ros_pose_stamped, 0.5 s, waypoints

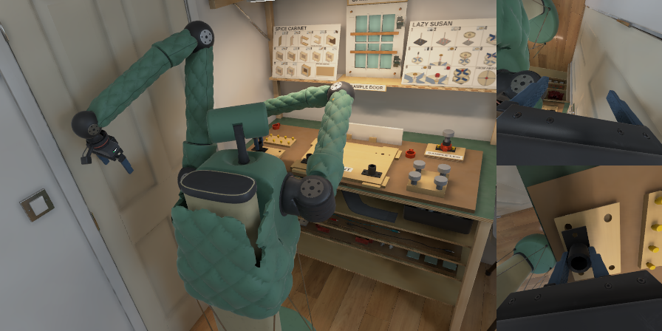R 674 262 93, 1 0 -100, 99 -12 1, 35. L -120 427 426, 33 12 -94, 6 99 14, 110. Base. Camera -825 -530 991, 74 44 -51, 43 -89 -14
right_pose: {position: {x: 0.6742, y: 0.2618, z: 0.0934}, orientation: {x: 0.747, y: 0.665, z: 0.003, w: 0.002}}
right_gripper: {position: 0.0352}
left_pose: {position: {x: -0.1201, y: 0.4269, z: 0.4258}, orientation: {x: 0.042, y: 0.984, z: 0.067, w: 0.162}}
left_gripper: {position: 0.1100}
base: {forward: 0.0000, left: 0.0000, turn_left: 0.000}

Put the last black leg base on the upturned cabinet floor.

right_pose: {position: {x: 0.7018, y: 0.1332, z: 0.0931}, orientation: {x: 0.747, y: 0.664, z: 0.001, w: 0.002}}
right_gripper: {position: 0.0254}
left_pose: {position: {x: -0.1196, y: 0.4264, z: 0.4260}, orientation: {x: 0.042, y: 0.984, z: 0.067, w: 0.162}}
base: {forward: 0.0000, left: 0.0001, turn_left: 0.000}
